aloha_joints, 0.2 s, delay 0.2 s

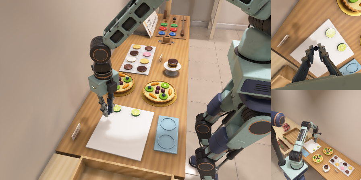R joints -29 58 -6 78 7 45 50, 567 248 79, 0 0 -100, -49 -87 0, 17. Torso joints 427. Base. Camera 336 775 678, 16 -74 -65, -97 -22 1
[-0.501, 1.011, -0.107, 1.357, 0.123, 0.783, 0.870, 0.12, 0.427, 0.000, 0.000, 0.000]

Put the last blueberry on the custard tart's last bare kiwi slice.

[-0.425, 0.846, -0.099, 1.701, 0.121, 0.611, 0.773, 0.12, 0.427, 0.000, 0.000, 0.000]
